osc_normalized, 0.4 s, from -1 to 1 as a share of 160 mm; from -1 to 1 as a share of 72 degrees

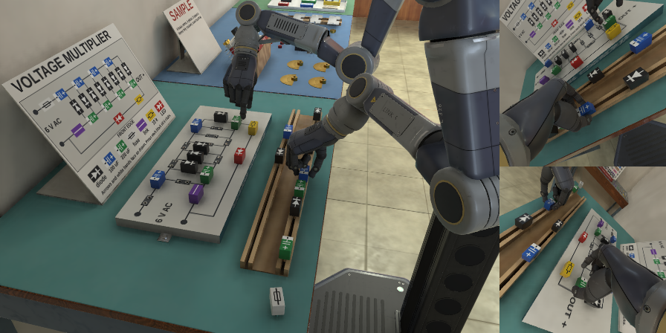R 441 -156 81, 0 -1 -100, 0 100 -1, 28, tips 15 17 124, 15 76 125, 7 44 68, -10 41 60, -22 40 54. L 260 30 38, 0 0 -100, -100 0 0, 10, tips 15 -28 125, 15 -62 126, 7 -44 74, -10 -40 66, -21 -39 60. Base. Camera 199 811 583, 19 -80 -57, -97 -23 0

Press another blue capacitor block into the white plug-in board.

[-0.499, 0.023, -0.040, 0.000, 0.000, 0.000, 0.40, 0.000, 0.000, 0.000, 0.000, 0.000, 0.000, -0.006, -0.001, 0.033, 0.000, 0.000, 0.006, -0.004, 0.001, 0.006, 0.000, 0.000, 0.000, 0.000, 0.000, 0.000, 1.00, 0.006, -0.045, -0.016, 0.014, 0.058, -0.020, 0.005, -0.003, -0.010, 0.000, 0.000, -0.010, 0.001, -0.003, -0.011, 0.000, 0.000, 0.000]
